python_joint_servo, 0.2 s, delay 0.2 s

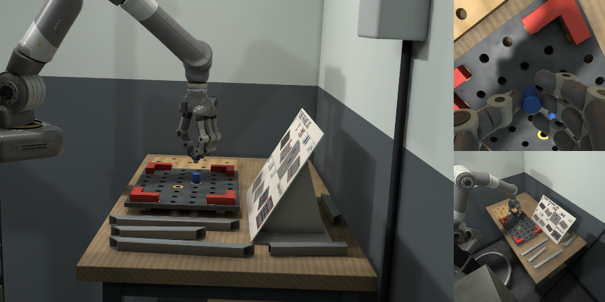R joints 51 26 24 107 -29 57 39, 499 -274 102, 1 -1 -100, 26 -97 1, 19, tips 0 -20 176, 30 15 177, 0 23 179, -30 16 177. Torso joints 718. Base. Camera -561 -1752 483, 61 77 -21, 79 -62 4
arm.servo_j([0.897, 0.446, 0.415, 1.874, -0.504, 1.003, 0.676])
arm.gripper.move(0.019)
arm.move_thumb(0.000, -0.020, 0.176)
arm.move_index(0.030, 0.015, 0.177)
arm.move_middle(0.000, 0.023, 0.179)
arm.move_ring(-0.030, 0.016, 0.177)
torso.move(0.718)
base.move(0.000, 0.000, 0.000)

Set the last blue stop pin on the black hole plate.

arm.servo_j([1.043, 0.373, 0.350, 1.988, -0.428, 0.934, 0.596])
arm.gripper.move(0.005)
arm.move_thumb(0.000, -0.018, 0.175)
arm.move_index(0.030, 0.018, 0.178)
arm.move_middle(0.000, 0.015, 0.177)
arm.move_ring(-0.030, 0.017, 0.177)
